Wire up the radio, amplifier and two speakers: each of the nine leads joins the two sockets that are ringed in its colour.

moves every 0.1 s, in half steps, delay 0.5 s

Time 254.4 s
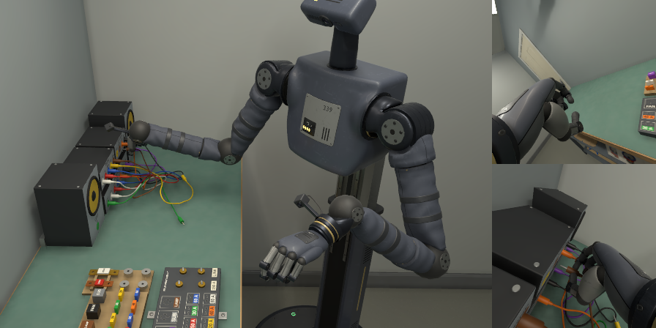C529 R397701643473593524496474597001t519535606i519557608m507545562r490543555l478542550e490684613 L514664429456582464563557552010t518470606i518435608m507457574r490460566l479461559e615685474

Ri499492495
Rt503509496i500491494
Rt503511494i501489493
Rt503512493i501488492
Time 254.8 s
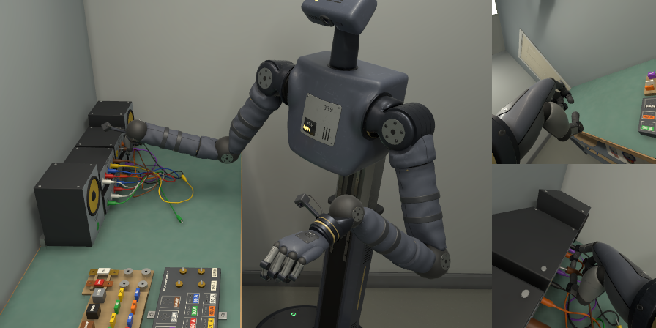C529 R394701643473593524495474596001t517535606i523556608m507545563r490543556l478542551e488683613 L515664429455582464563558552010t518470606i518435608m507457574r490460566l479461559e615685474

Rt503514492i501487491
R498500500t503515491i502485490
R496500501t503515492
R494500501
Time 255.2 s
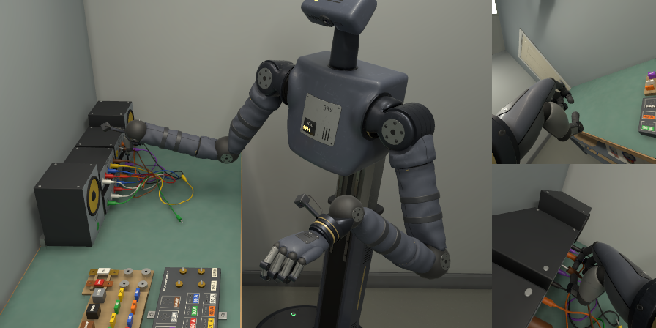C529 R394701643473593524495474596001t517534606i520556608m507545563r490543556l478542551e488683613 L515664429455582464563558552010t518470606i518435608m507457574r490460566l479461559e615685474

R494500501
hold
hold
R500500500
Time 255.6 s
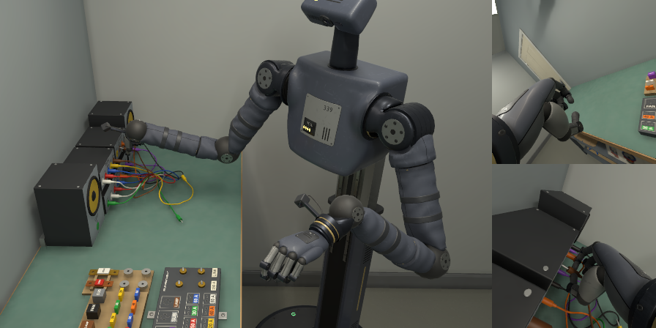C529 R394701643473593523495474596001t517535606i519556607m507545563r490543556l478542551e488683613 L515664429455582464563558552010t518470606i518435608m507457574r490460566l479461559e615685474

R504500501
R504500501
R504500501t502514493i503487492
Rt502509496i502491495m500500499
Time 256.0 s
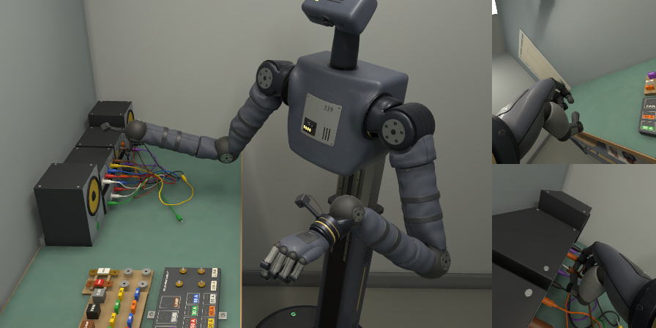C529 R394701643473593524495474596001t517535606i519556607m507545563r490543556l478542551e487682613 L515664429455582464563558552010t518470606i518435608m507457574r490460566l479461559e615685474

Rt501506497i501494496
hold
hold
Rm500500501
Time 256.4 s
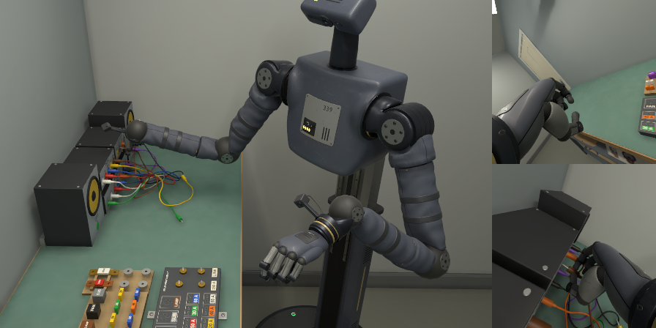C529 R395701643473593524495474596001t518535606i519556607m507545563r490543556l478542551e488683613 L514664429456582464563557552010t518470606i518435608m507457574r490460566l479461559e615685474

R502502500
hold
R502502498
R499504496
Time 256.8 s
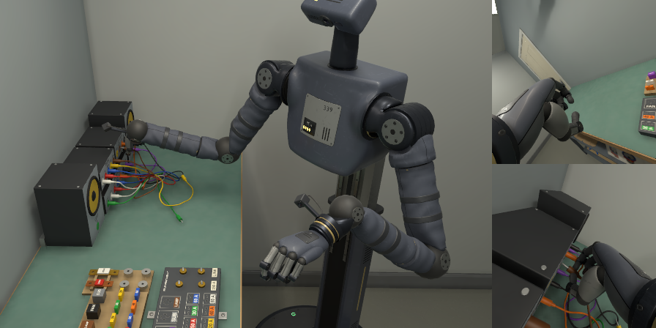C529 R395701643473593524495474596002t519534606i519557608m507545562r490543556l478542551e488683613 L515664429456582464563557552010t518470606i518435608m507457574r490460566l479461559e615685474

hold
R496502501
R494500501
R494498499
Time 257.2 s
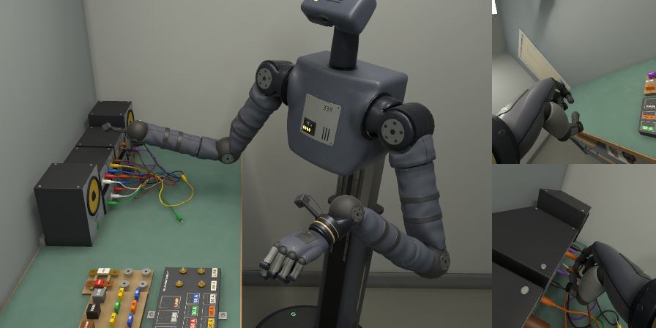C529 R395701643473593524495474596002t519534606i519557607m507545563r490543556l478542551e489683613 L514664429456582464563557552010t518470606i518435608m507457574r490460566l479461559e615685474

hold
R498500500
hold
hold
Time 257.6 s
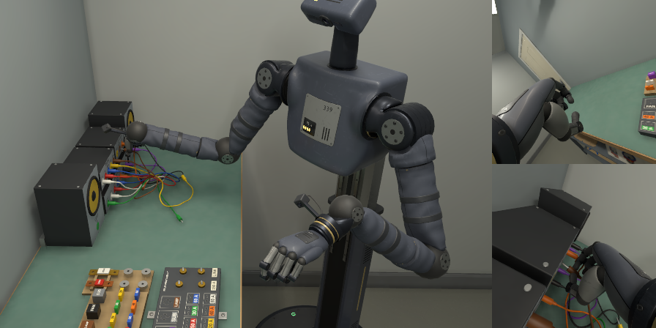C529 R395702643473593524495474596002t519534606i519557607m507545563r490543556l478542551e488683612 L514664429456582464563557552010t518470606i518435608m507457574r490460566l479461559e615685474

hold
R498496502t501508496i502491495
R497494503t501512494i503488493
R490496502
R484496501t502515492i504485490
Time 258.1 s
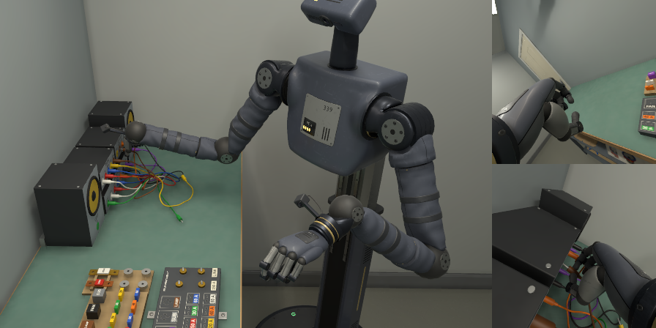C529 R394702643473593524495474596002t519534606i519557607m507545563r490543556l478542551e488683612 L514664429456582464563557552010t518470606i518435608m507457574r490460566l479461559e615685474

R480496500t503518490i504483488
R476498501t504521488i505480486
R476500501t504523486i505478483
R471500500t506525483i506476480
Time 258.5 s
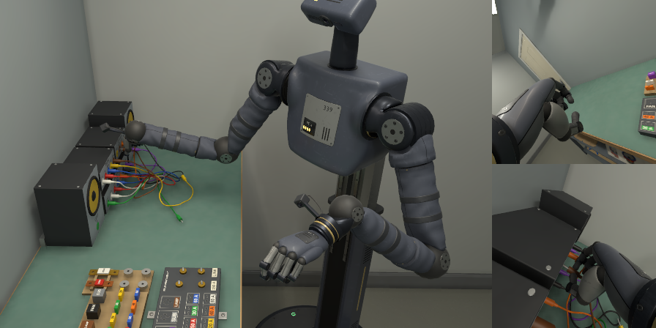C529 R394701643473593524495474596001t518535606i518556608m507545563r490543556l478542551e487682612 L515664429456582464563557552010t518470606i518435608m507457574r490460566l479461559e615685474

R471500498t506526482i506476479
R471500500
hold
R478500501
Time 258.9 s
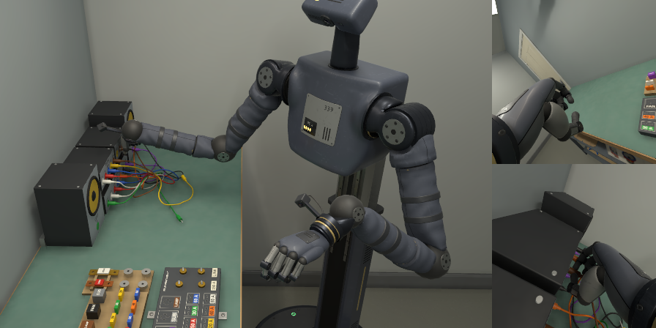C529 R391701644473593524495474596000t516535605i519556608m507545563r490543556l478542551e484681612 L515663429455582464563558552010t518470606i518435608m507457574r490460566l479461559e615685474

hold
hold
R492500500500500500500t503514492i503486491
R504500501t500499500i500499500
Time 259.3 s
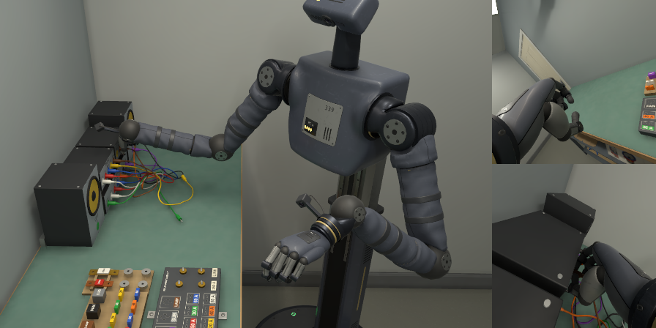C529 R390701643473593524496474596000t515536605i519556608m507545563r490543556l478542551e482680611 L516663429455582464563558552010t518470606i518435608m507457574r490460566l479461559e615685474

R506502501t500498500i500501500
R506498499t500497500i500502500
R519482494t500496500i500503499
R536464488t500494501i499506499m500499503r500499502l500499501
R569458487498508500500t501497501m500499506r500496504l501497503e538518506
R597468483497518503500t502499500m500500506r500499505l500498505e550526495
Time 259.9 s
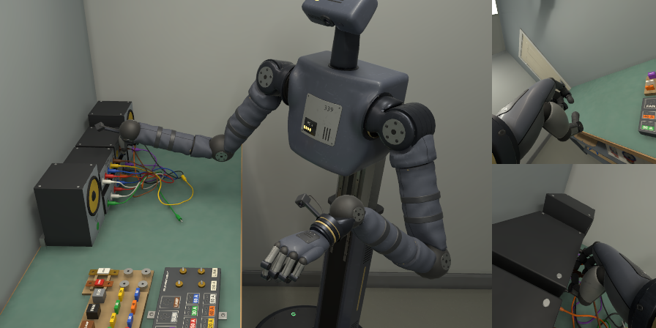C529 R390701643473593524496474596001t515535605i518557608m507545563r490543556l478542551e484681611 L514664429456582464563557552010t518470606i518435608m507457574r490460566l479461559e615685474

R603502482491538506500t502501500m500500506r500499503e547532443
R597538483488558509500m499499505r500501504l500500502e533530397
R590558481488568511500m499499504l501500502e528520400
R588562479490570512500r500501503
